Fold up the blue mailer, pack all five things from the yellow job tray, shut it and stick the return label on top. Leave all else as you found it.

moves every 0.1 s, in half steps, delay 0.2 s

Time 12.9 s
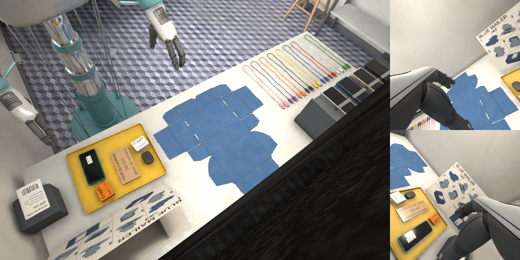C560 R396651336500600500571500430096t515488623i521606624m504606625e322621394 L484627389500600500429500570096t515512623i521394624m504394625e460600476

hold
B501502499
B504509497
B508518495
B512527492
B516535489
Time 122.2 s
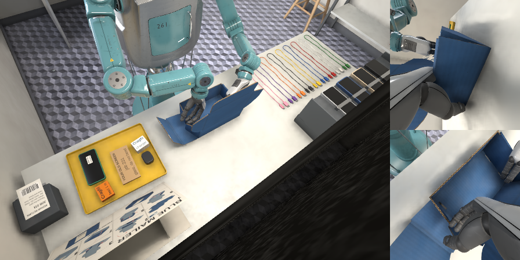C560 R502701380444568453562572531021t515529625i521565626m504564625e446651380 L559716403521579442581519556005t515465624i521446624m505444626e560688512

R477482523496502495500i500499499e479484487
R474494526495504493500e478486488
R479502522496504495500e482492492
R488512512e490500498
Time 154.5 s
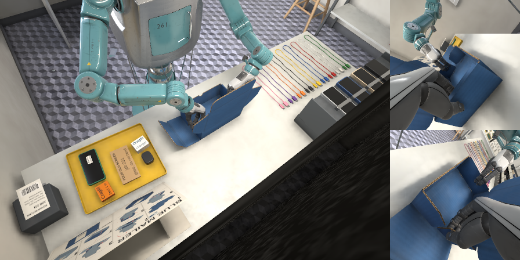C560 R510710377497595468584520551000t515538624i525550624m504552624e422658380 L555708410499595469581519555003t514464624i519446625m505445626e567683503

hold
hold
hold
Rt502514495i499493497m500496498
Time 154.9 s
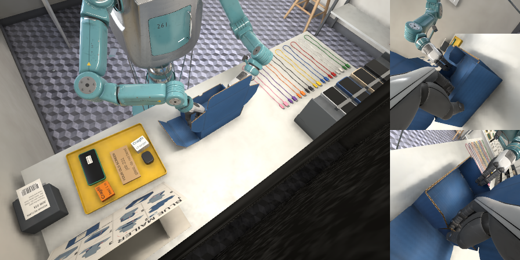C560 R510710377498595468584519551000t514538623i521550624m504551624e421658380 L555707410499595469581519555003t514464624i519446625m505445626e567683503

Rt501500500i501500500m500499500
Rt500499500i500501500m500501500
Rt500499500i500502500m500502500
Rt501499499i500503500m500503500
Rt501498499i500503500m500503500
Rt501493500i500509501m500510501
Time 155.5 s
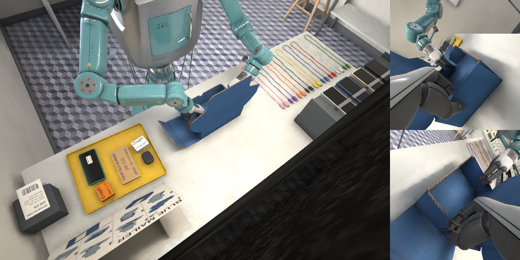C560 R510712377497595468584520551003t513535624i521552624m504553624e421659380 L555707410499595469581519555003t514464624i519446625m505445626e568683503

Ri500509501
Rt501496501i500508501
Rt501499501
R500498500m500501500
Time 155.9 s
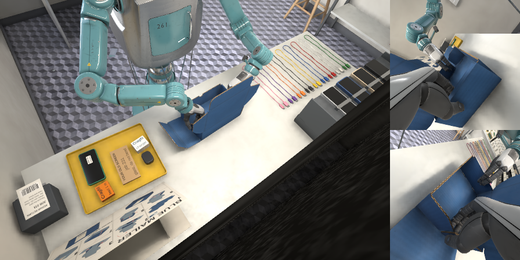C560 R510712377497595468584520551018t514529624i521561625m504563625e421659380 L555707410499595469581519555003t514464624i519446625m505445626e568683503

R500494500
R500492500
hold
R500490500
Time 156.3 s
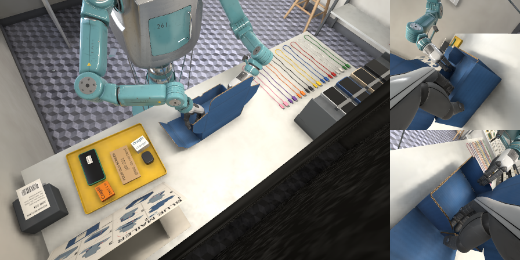C560 R510711377497595468584520551020t515529625i521564625m504564625e421658380 L555707410499595469581519555003t514464624i519446625m505445626e568683503

R500472500
R500456500
R498448501499502503500
R488452507495502513500
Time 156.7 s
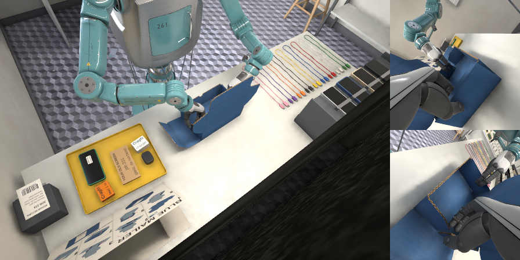C560 R510707377497595468584520551020t515529625i521564625m504564625e421656379 L555707410499595469581519555003t514464624i519446625m505445626e567683503

R472458520484504530500e528464484
R462468529479508543500
R459478528475510549500
R467494520475510549500
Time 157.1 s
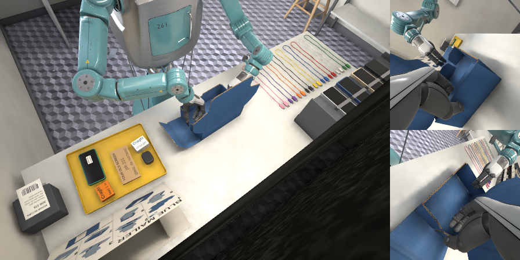C560 R505697380483591461581535547020t515529625i521564625m504564625e427650376 L555707410499595469581519555003t514464624i519446625m505445626e567682503

R482508508476510547500
R492514501482508536500
R498508501491504519500
Lt508472488i500521489m500510495
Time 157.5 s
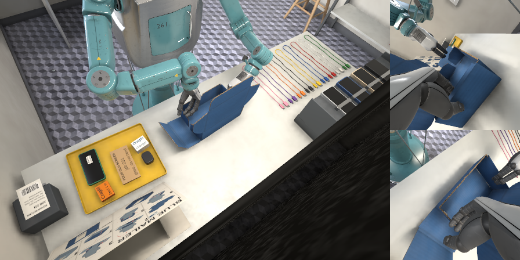C560 R498696382452572450567567533020t515529625i521564625m504564625e440648377 L555707410499595469581519555003t514464624i519446625m505446626e567682503

R500500500
hold
Li498519490m500509496
hold
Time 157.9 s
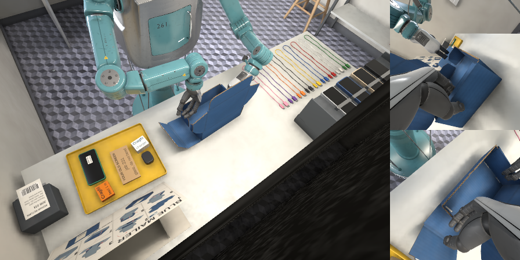C560 R498697382448568448563571530020t515529625i521564625m504564625e442648377 L555707410499595469581519555003t515464624i522446625m504446626e567682503

R501506497500498500500
R504514494500496500500
R504518494500496500500
R501516497
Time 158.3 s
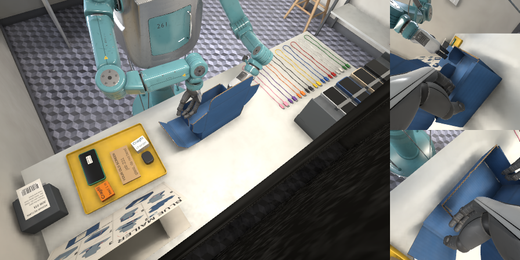C560 R498697382449568448563571531020t515529625i521564625m504564625e441648377 L555707410499595469581519555003t515464624i522446625m504446626e567682503

R502514499i500502501
R504516498i500505502
R505516496i501508502
R505518496i501511503
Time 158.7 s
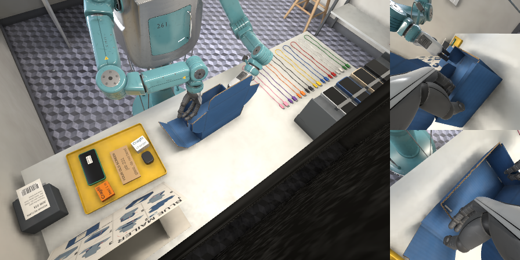C560 R499700381450568447563571532017t515529625i521557624m504564625e442649377 L555707410499595469581519555003t515464624i522446625m504446626e567682503

R505520496i501514503
R503522497i501517504
R501522497i501520504
Ri502522504
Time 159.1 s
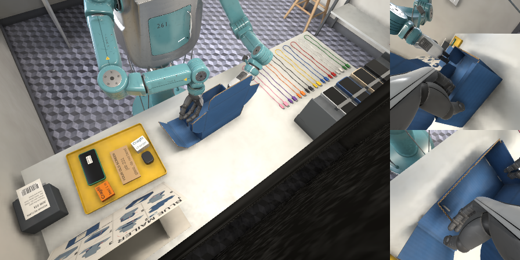C560 R501701380450569447563570532015t515529625i520553623m504564625e443649378 L555707410499595469581519555003t515464624i522446625m504446626e567682503

Ri502524505
Ri503526505
Ri503527504
Ri503523503
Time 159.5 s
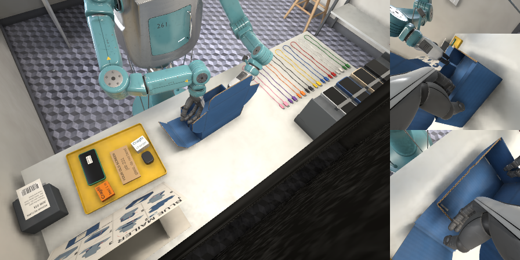C560 R502702379450569448564570532017t515529625i520559624m504564625e443649378 L555707410499595469581519555003t515464624i522446625m504445626e567682503

Ri503523502m500502501
Ri504524502
R493510505
R493504503
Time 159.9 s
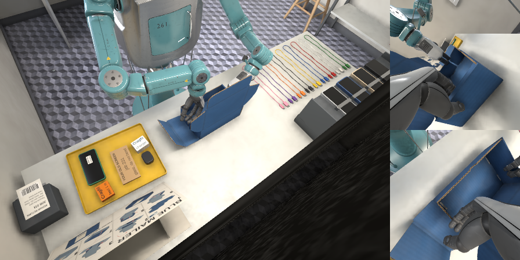C560 R502702379450569447564570532019t515529625i521562625m504564625e443649378 L555707410499595469581519555003t515464624i522446625m504445626e567682503

R493490503i504522502
R493474503504498500500m500499500
R492462497511496485500i503512501
R491456489519494468500i500499501
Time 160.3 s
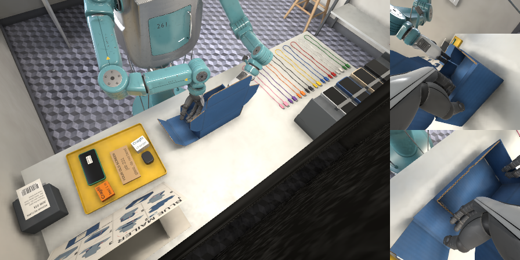C560 R501699380451570448564570533029t515529625i524581627m504565626e442648377 L555708410499595469581519555003t515464624i522447625m504445627e567682503

R487464484527492456500i497485500
R483474481529492451500i497482499
R476484478531496448500i498486498
R465490473531500448500i499493498
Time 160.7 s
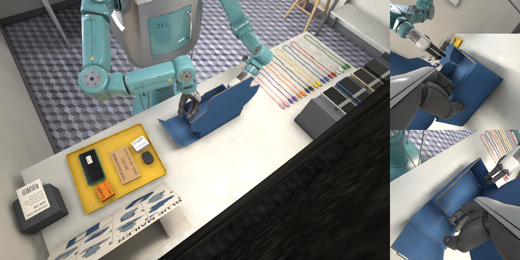C560 R499692377476589460578542546024t515529625i522571627m504564626e424648375 L555707410499595469581519555003t515464624i522446625m504445627e567682503

R448498468531506448500e363498529
R433504465532512448500
R426506462532514448500
R425508460531516450500
